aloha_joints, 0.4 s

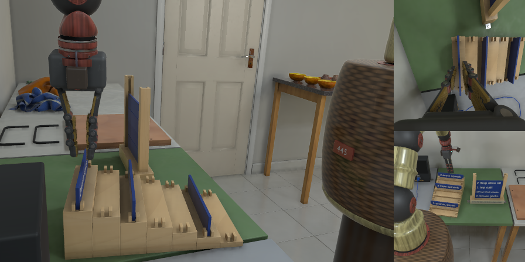R joints 4 50 20 67 -10 43 -82, 741 -81 975, -1 -12 -99, -100 7 0, 17. Torso joints 420. Camera 731 587 1207, -30 -91 -28, -95 29 7
[0.066, 0.877, 0.354, 1.161, -0.182, 0.754, -1.429, 0.13, 0.420]

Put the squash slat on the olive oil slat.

[0.066, 0.934, 0.368, 1.131, -0.187, 0.708, -1.419, 0.00, 0.420]
